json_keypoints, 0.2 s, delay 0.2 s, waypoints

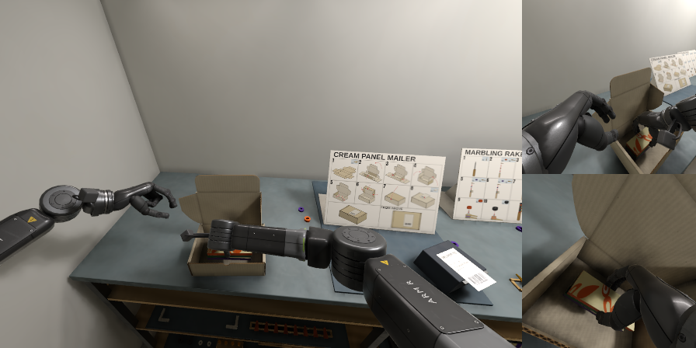R 506 113 43, 0 0 -100, 100 1 0, 45, tips 16 15 125, 24 76 125, 6 76 125, -10 43 56, -22 42 50. L 495 272 231, 3 -65 -76, -92 28 -27, 19, tips 15 -30 124, 24 -64 125, 6 -64 125, -10 -40 66, -22 -39 60. Base. Head 0 35. Camera 80 3 649, 82 0 -57, 0 -100 0
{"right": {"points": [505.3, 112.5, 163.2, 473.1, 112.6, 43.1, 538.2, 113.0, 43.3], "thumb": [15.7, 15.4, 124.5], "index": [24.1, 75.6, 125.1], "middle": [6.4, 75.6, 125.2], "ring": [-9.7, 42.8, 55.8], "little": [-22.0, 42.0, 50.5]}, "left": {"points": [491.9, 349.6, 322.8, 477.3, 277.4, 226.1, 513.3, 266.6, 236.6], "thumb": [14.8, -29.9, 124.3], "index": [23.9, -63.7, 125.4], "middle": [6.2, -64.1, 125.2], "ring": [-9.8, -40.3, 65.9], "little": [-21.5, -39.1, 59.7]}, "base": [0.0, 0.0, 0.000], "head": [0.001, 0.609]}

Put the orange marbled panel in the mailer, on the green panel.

{"right": {"points": [505.7, 112.1, 159.1, 480.3, 112.1, 39.1, 531.1, 112.3, 39.1], "thumb": [18.0, 42.6, 118.5], "index": [22.7, 61.7, 122.4], "middle": [6.2, 62.9, 122.1], "ring": [-9.9, 42.1, 56.1], "little": [-21.5, 41.6, 50.7]}, "left": {"points": [546.0, 357.6, 319.6, 534.2, 260.3, 247.6, 572.4, 257.8, 255.4], "thumb": [14.8, -29.8, 123.9], "index": [23.6, -63.6, 125.2], "middle": [6.4, -63.1, 124.8], "ring": [-9.9, -39.9, 65.8], "little": [-21.6, -39.5, 58.7]}, "base": [0.0, 0.1, 0.000]}
